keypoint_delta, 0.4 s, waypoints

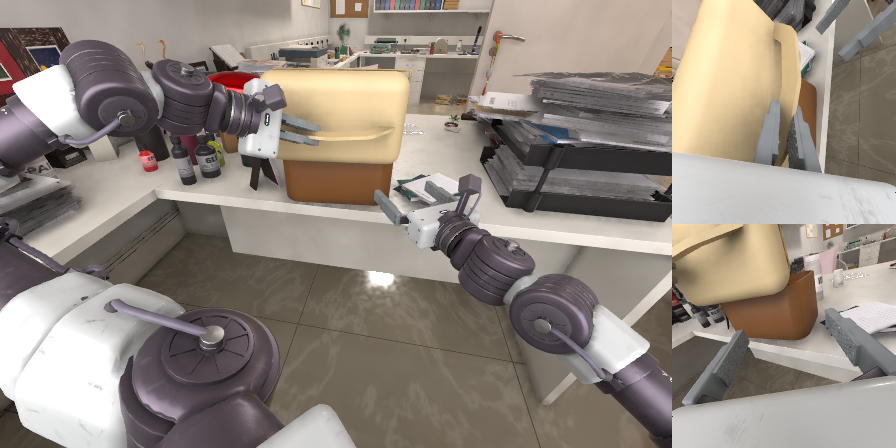R 137 269 481, -33 0 94, 94 0 33, 104. L -32 170 513, 78 39 49, -14 87 -47, 12. Camera 371, 0 58 81, 100 0 0

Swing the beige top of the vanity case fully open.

R500500500 L500502501499510494502487507
